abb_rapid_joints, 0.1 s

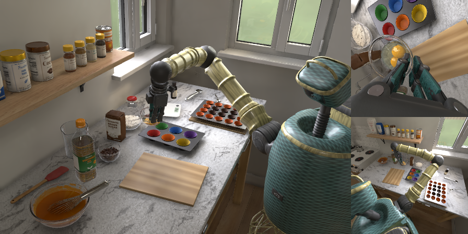R joints 166 60 38 114 116 104 41, 551 -434 228, -1 -20 -98, 5 98 -20, 10. Torso joints 435. Base. Camera 1078 695 913, -42 -77 -48, -88 46 4
MoveAbsJ [165.8,60.4,38.0,113.7,115.9,103.9,40.7], vmax, fine, tool0;
g_MoveTo 9.6;
Set_torso [434.7];
Set_base [0.0,0.0,0.0];

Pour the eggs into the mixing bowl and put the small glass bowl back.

MoveAbsJ [165.9,60.3,38.0,113.7,115.9,104.0,40.7], vmax, fine, tool0;
g_MoveTo 0.0;
Set_base [0.0,0.0,5.7];
